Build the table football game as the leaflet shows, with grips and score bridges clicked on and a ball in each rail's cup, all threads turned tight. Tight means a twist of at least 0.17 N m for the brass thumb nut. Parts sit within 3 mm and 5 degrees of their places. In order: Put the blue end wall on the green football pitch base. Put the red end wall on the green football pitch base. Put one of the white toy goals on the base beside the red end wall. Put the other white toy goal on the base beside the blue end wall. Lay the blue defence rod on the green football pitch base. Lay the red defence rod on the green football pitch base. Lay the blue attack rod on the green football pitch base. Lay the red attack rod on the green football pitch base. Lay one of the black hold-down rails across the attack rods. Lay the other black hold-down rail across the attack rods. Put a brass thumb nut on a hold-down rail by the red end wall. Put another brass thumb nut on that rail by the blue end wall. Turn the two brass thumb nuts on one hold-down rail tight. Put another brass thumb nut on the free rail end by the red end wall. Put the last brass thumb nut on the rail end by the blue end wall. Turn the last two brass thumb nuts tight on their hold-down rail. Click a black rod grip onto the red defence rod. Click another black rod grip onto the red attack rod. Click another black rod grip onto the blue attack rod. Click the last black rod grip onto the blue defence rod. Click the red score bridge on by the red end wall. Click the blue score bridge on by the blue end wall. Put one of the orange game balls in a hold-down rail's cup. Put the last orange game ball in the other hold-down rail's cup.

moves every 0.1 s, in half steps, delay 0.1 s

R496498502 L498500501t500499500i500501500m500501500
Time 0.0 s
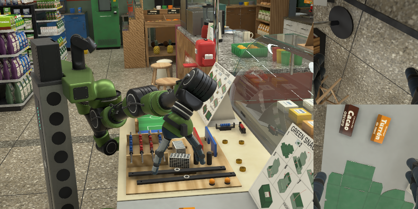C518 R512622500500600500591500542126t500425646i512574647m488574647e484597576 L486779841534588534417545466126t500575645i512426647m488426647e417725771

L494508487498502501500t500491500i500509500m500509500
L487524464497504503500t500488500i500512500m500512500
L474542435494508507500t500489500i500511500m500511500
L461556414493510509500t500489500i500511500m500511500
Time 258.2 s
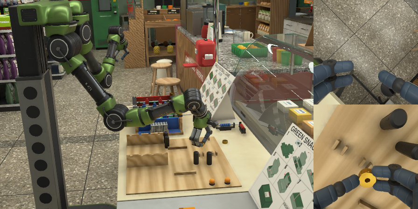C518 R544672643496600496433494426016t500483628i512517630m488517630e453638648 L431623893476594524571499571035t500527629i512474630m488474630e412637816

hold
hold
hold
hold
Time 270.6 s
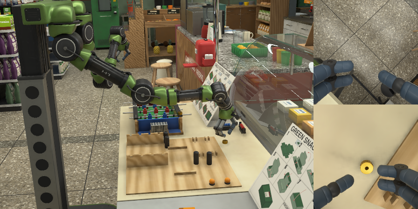C518 R576677679495600496423494437033t500474629i512525631m488524631e479614663 L432624894476594524571500571035t500527629i512474630m488474630e413637816

hold
R496500502
hold
hold
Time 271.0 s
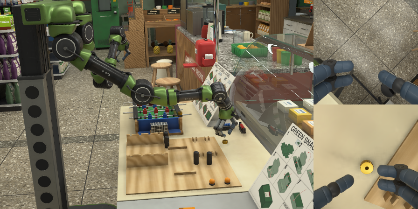C518 R576677679495600496423494437033t500474629i512525631m488524631e479614663 L433624894476594524571500571035t500527629i512474630m488474630e413637816

hold
hold
hold
hold
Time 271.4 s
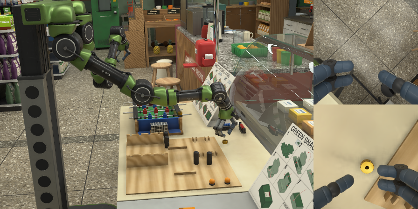C518 R576677679495600496423494437033t500474629i512525631m488524631e479614663 L432624894476594524571500571035t500527629i512474630m488474630e413637816

hold
R498510496
R498524494
R496534495
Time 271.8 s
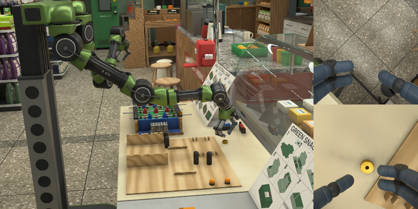C518 R576677679495600496423494437033t500474629i512525631m488524631e479614663 L432624894476594524571500571035t500527629i512474630m488474630e413637816

R496538495t500504500i500496500m500496500
R496532495t500505500i500495500m500495500
R497524497t500505500i500495500m500495500
R497512497t500505500i500495500m500495500
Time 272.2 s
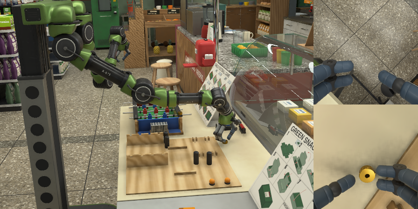C518 R576684678495600496423494437027t500477629i512522631m488522631e480613663 L433624894476594524571500571035t500527629i512474630m488474630e413637816

Rt500505500i500495500m500495500
Rt500505500i500495500m500495500
Rt500499500i500495500m500499500
Rt500501500i500499500m500499499
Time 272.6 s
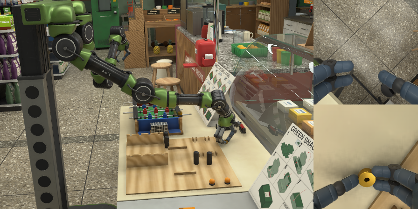C518 R576686678495600496423494437017t500482630i512517631m488517631e480613663 L432624894476594524571500571035t500527629i512474630m488474630e413637816

Rt500504498i500499499m500497498
R497500499t500507497i500498498m500495498
Rt500508495i500496497m500494497
Rt500507496
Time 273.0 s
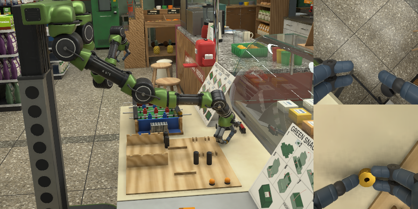C518 R576686678495600496423494437016t500483629i512516630m488517631e480613663 L433624894476594524571500571035t500527629i512474630m488474630e413637816

Ri500495498
R497494499m500493497 L499494498
R497486499e504484498 L499486498e502488499
R497476499e504472498 L499476498e502478499
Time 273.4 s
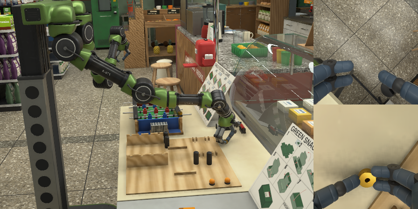C518 R576686678495600496423494437015t500484628i512516630m488517631e480613663 L433624894476594524571500571035t500527629i512474630m488474630e413637816

R497464497e504458500 L497464497e501466497
R497454497e504450498 L497456497e501458497
R497444497e502446499 L497446497e503450501
R497436499e502446499 L497436499e505444507
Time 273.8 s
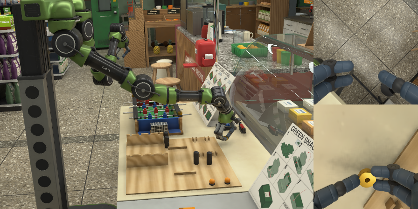C518 R576680678495600496423494437015t500484628i512516630m488517631e480608663 L433619894476594524571500571035t500527629i512474630m488474630e413632816

R497438499e502448499 L499436498e505444507
R497444499e502448499 L499442498e503448503
R497448497e504446498 L498448496e502450499
R497448497e504444498 L497448497e502450499
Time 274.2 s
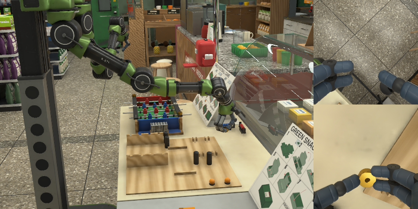C518 R576670678496600496423494437015t500484628i512516630m488517631e479599663 L433608894476594524571500571035t500527629i512474630m488474630e413622817

R497450497e504444500 L497450497e501450497
R497448499e504444500 L497450497e502450499
R497450499t500505498i500495497e504444500 L497450497e502452499
R497450499e504444500 L498452496e502452499
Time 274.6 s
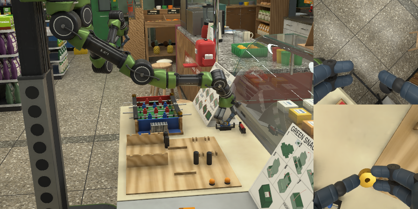C518 R576661678495600496423494437015t500484628i512516630m488517631e479590663 L433599894476594524571500571035t500527629i512474630m488474630e413613817

R497448497e504446498 L499448498e502450499
R497448497e504444500 L499450498e502450499
R497446497e504444500 L497446499e503448501
R496450500e504444500 L497450497e502450499
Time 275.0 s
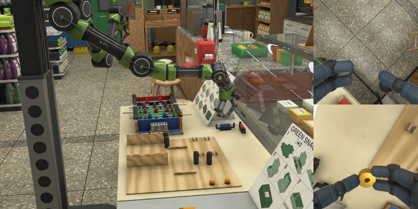C518 R576652678495600496423494437015t500484629i512516630m488517631e479581663 L433590894476594524571500571035t500527629i512474630m488474630e413604817

R497448499e504444500 L497448497e502450499
R497448499e504444500 L497448497e502450499
R497446497e504444500 L497448497e503450501
R497448497e504444498 L498448496e502450499
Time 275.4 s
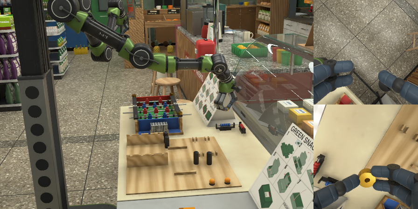C518 R576643678495600496423494437015t500484629i512516630m488517631e479572663 L433581894476594524571500571035t500527629i512474630m488474630e413595817

R497452497e504444500 L498450496e502450499
R497452497e504444500 L498450496e502450499
R497448497e504444500 L497448497e502450499
R497446499e504444500 L497446499e503448501
